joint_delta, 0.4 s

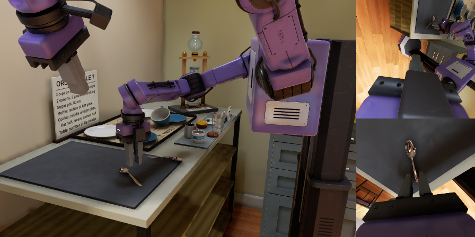R joints 66 -5 104 70 -78 -118 -26, 472 113 75, 0 0 -100, -70 -71 0, 20. L joints 161 46 -5 66 32 -124 10, 458 481 368, -7 -53 -85, -22 -82 53, 0. Torso joints 738. Base. Camera 200 1000 464, 15 -95 -26, -99 -16 2

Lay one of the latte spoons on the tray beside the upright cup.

R486493490476472530477500 L499500500499500500500501 B500500500
